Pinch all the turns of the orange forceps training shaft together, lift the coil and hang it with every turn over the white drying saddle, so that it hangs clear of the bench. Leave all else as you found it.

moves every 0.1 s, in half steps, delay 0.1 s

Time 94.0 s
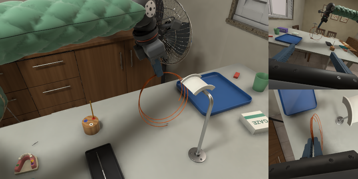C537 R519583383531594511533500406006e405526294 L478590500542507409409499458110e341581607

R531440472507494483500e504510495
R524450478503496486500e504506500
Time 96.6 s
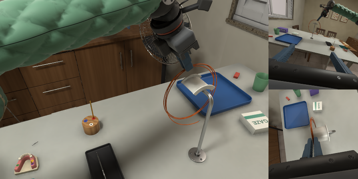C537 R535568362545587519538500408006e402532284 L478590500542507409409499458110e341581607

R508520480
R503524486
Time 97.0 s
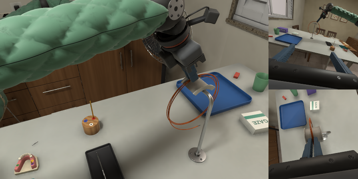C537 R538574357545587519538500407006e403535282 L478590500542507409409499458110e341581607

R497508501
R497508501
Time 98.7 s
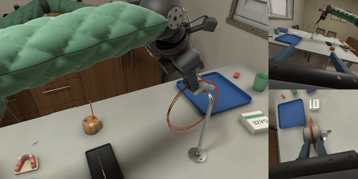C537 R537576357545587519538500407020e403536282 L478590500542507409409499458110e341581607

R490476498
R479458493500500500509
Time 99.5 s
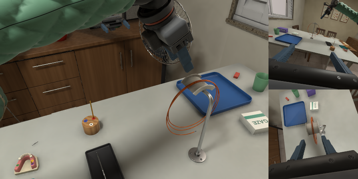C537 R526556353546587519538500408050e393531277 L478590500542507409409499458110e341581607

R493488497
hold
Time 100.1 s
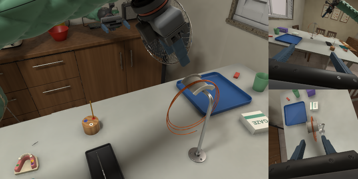C537 R525554352545587519538500408050e393531276 L478590500542507409409499458110e342581606

hold
hold
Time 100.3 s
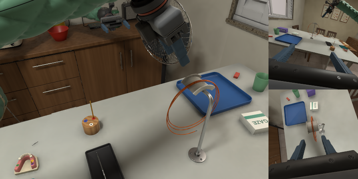C537 R525554352545587519538500407050e393531276 L478590500542507409409499458110e342581606

hold
hold
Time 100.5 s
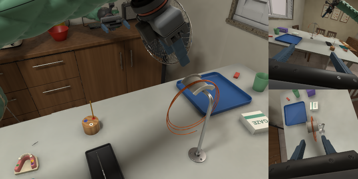C537 R525554352545587519538500407050e393531276 L478590500542507409409499458110e342581606

hold
hold
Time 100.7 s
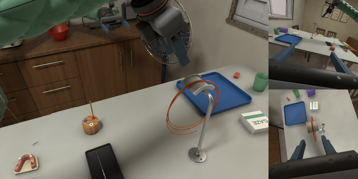C537 R525554352545587519538500408050e393531276 L478590500542507409409499458110e342581606

hold
hold
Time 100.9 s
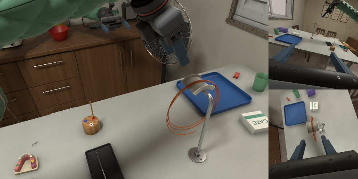C537 R525554352545587519538500408050e393531276 L478590500542507409409499458110e342581606

done
